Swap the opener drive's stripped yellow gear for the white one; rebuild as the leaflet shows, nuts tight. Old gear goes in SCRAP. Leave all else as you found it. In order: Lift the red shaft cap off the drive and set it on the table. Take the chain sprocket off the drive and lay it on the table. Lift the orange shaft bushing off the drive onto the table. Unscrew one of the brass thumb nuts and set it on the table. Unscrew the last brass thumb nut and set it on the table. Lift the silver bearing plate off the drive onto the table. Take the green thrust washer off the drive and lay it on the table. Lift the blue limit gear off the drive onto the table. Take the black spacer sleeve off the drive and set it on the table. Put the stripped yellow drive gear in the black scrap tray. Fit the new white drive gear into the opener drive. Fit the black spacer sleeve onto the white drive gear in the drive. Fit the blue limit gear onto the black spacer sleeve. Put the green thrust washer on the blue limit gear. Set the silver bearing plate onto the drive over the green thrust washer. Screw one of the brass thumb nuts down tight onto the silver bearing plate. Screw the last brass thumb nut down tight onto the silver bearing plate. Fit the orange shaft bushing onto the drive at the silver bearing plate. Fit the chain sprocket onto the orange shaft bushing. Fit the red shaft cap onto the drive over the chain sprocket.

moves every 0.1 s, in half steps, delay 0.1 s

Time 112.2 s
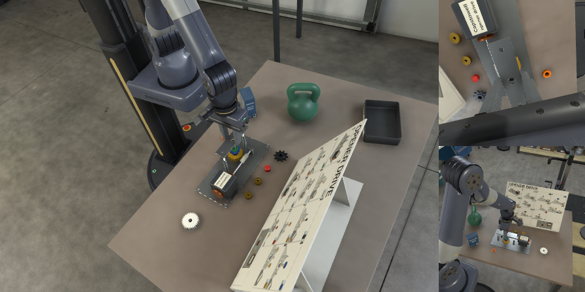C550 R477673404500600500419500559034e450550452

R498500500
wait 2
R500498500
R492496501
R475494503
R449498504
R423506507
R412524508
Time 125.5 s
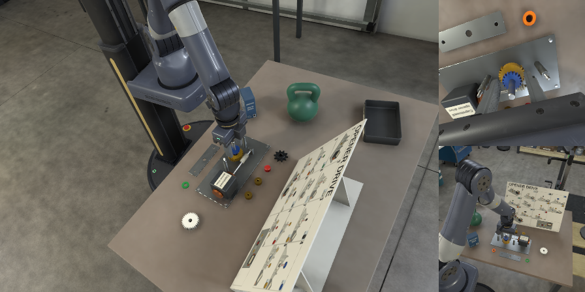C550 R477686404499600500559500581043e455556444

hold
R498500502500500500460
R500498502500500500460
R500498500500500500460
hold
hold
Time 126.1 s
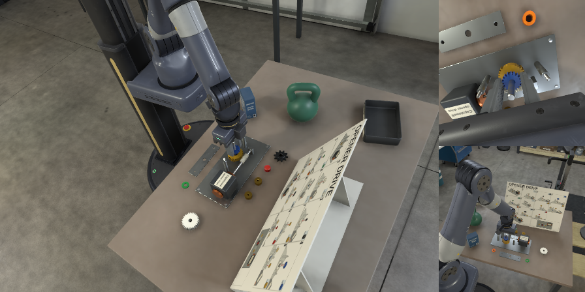C550 R477686404499600500559500581030e455556443

hold
R498474500
R498450500
R500440502
R500448502
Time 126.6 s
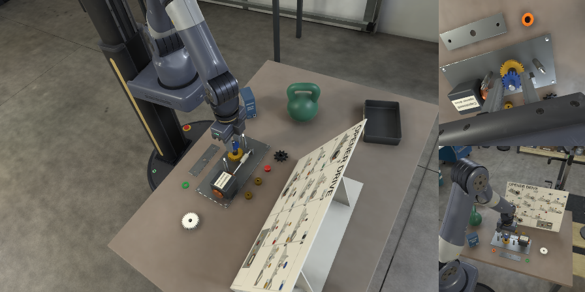C550 R477679404500600501559500581030e453554447

R500468502
hold
R500498500
hold
R498498496
R499496478
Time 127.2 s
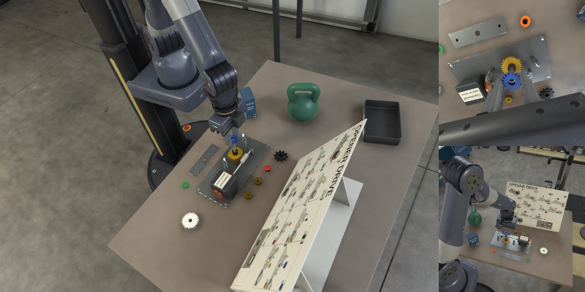C550 R477674404499600500559500581030e451551451

R500494454
R499498423
R500504399
R501512391
R501520391498500500500
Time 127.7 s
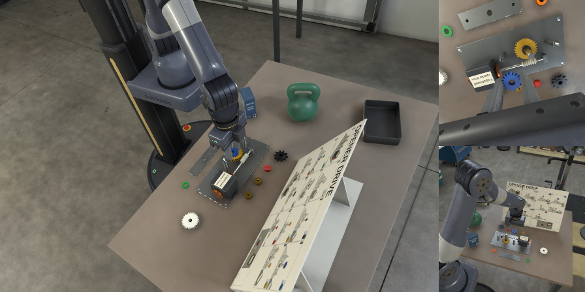C550 R477673389500600501559499581030e451556442

R500532395
R500544401
R500564419
R499580439
R500576468
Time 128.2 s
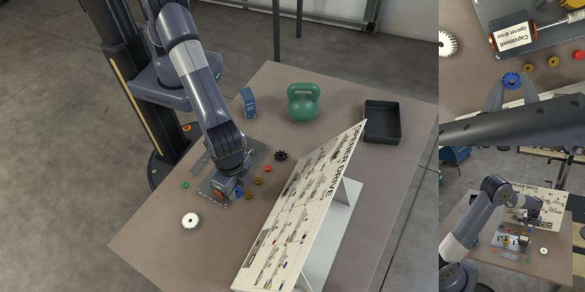C550 R478684362500600501559500581030e454573423

R501558490
R500532500
R500516502
hold
R500502502500500500511
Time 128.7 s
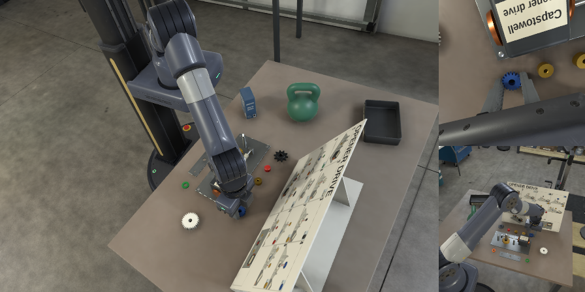C550 R478697357500600500559500581030e456583416

hold
hold
hold
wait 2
R500486504
R500468504
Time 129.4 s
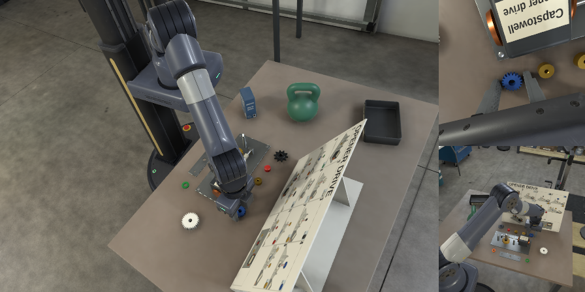C550 R478698357500600500559500581041e456584416

R499440510
R500420520500500500490
R499416542
R498426564
R498440582
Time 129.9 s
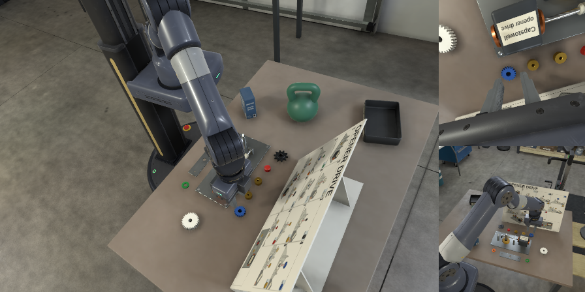C550 R478682362500600500559500581031e454572424

R497458590
R498472597
R498480597
R498488598
R498494597
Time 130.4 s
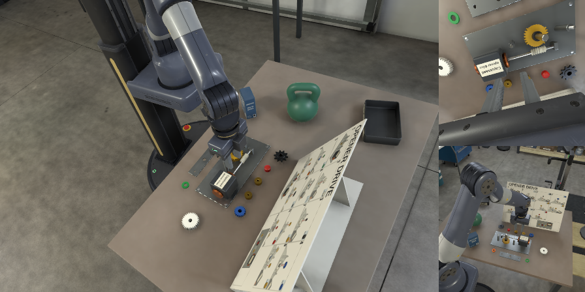C550 R477672386500600500559500581031e451556442

R499508578
R500524554
R499550528
R499570510
R500568502500500498500
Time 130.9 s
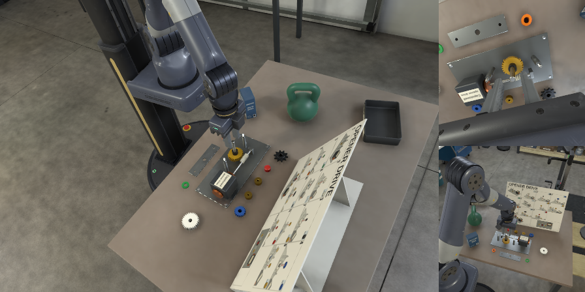C550 R477677404499600500559500581031e452552449

R500554500
R498530500
R500512500
hold
hold
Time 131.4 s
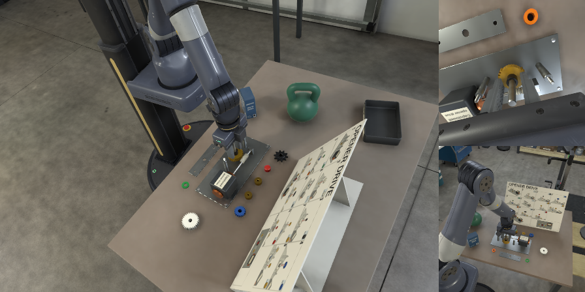C550 R477689404500600500559500581031e456558442

R498498500500500500469
hold
hold
hold
hold
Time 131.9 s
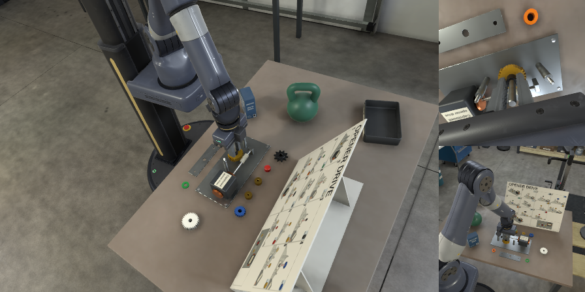C550 R477688404500600500559500581018e456558442

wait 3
R500468502
R500436502
R500424502
R500430500
R498456500
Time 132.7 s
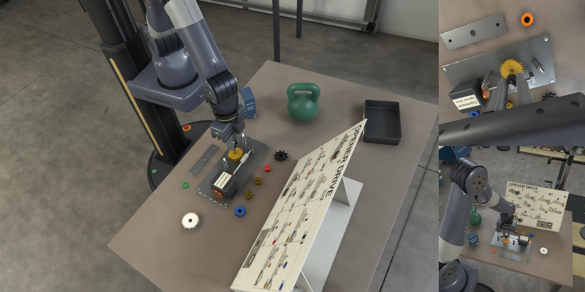C550 R477680404500600500559500581018e452552449

hold
hold
hold
R485496488
R469492474
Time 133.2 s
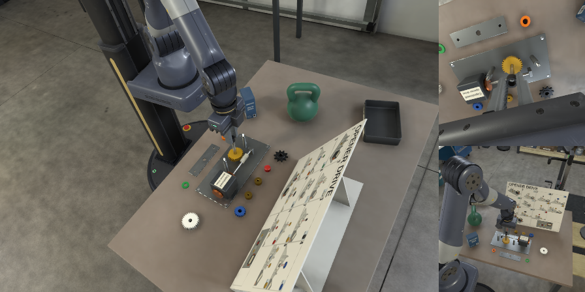C550 R477672404500600500559500581018e450550452

R447496457
R430502443
R423508436500500502500
R423510436
R423516436
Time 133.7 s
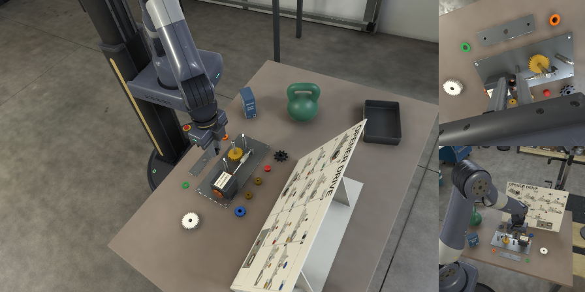C550 R462672392500600500559499581018e444552446

R423524438
R427536441
R434548446
R447564455
R463574469
